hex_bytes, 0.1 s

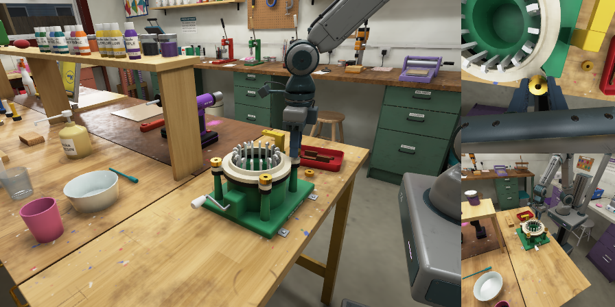R 152 305 623, 0 100 0, 40 0 92, 26. Camera 1312, -2 44 90, 100 4 0

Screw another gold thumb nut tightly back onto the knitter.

800801804800800800FC9
